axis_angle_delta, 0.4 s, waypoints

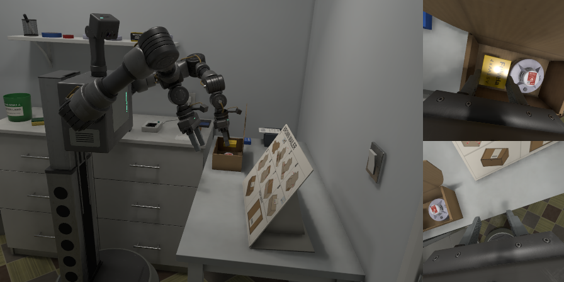R 482 -141 169, 42 -8 -90, -18 -98 0, 56. L 594 179 76, 27 -2 -96, -7 -100 0, 54. Base. Camera 573 -1349 628, -4 94 -34, 100 5 4

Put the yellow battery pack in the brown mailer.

right position: 0.1 0.1 0.0
left position: 0.0 0.1 -5.3; rotation: -0.60 -0.80 0.01 0.4; gripper: 6.4
